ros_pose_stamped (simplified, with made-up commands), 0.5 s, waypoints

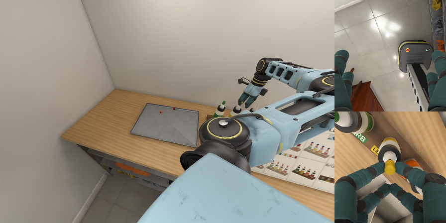R 21 -727 206, 0 0 -100, -34 -94 0, 9, tips 19 -13 130, 19 12 130, -19 5 130, -19 -6 130. L 454 342 265, 0 0 -100, 0 -100 0, 112, tips 19 66 131, 19 -66 131, -19 -66 131, -19 66 131. Base. Head -54 44. Camera 99 -68 626, 42 -58 -70, -81 -58 0
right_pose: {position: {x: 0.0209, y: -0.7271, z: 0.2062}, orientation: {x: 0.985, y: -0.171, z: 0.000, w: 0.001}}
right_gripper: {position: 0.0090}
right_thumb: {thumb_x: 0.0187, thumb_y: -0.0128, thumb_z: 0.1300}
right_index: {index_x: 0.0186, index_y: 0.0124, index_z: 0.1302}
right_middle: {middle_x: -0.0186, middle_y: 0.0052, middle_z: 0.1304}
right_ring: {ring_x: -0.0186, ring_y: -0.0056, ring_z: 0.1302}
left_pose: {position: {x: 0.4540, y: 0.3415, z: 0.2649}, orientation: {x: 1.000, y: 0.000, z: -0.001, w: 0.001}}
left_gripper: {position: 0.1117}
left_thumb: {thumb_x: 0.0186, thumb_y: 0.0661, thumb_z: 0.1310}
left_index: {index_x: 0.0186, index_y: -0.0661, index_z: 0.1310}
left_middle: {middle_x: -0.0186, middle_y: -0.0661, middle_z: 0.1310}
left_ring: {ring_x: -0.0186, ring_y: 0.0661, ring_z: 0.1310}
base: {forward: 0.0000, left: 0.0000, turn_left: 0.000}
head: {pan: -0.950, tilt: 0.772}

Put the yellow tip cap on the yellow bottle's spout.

right_pose: {position: {x: 0.0210, y: -0.7271, z: 0.2026}, orientation: {x: 0.985, y: -0.171, z: 0.001, w: 0.002}}
right_gripper: {position: 0.0000}
right_thumb: {thumb_x: 0.0187, thumb_y: -0.0103, thumb_z: 0.1290}
right_index: {index_x: 0.0186, index_y: 0.0074, index_z: 0.1287}
right_middle: {middle_x: -0.0186, middle_y: 0.0012, middle_z: 0.1284}
right_ring: {ring_x: -0.0186, ring_y: -0.0006, ring_z: 0.1282}
left_pose: {position: {x: 0.4541, y: 0.3417, z: 0.2648}, orientation: {x: 1.000, y: 0.000, z: -0.001, w: 0.001}}
base: {forward: 0.0000, left: 0.0001, turn_left: 0.000}
head: {pan: -0.948, tilt: 0.772}
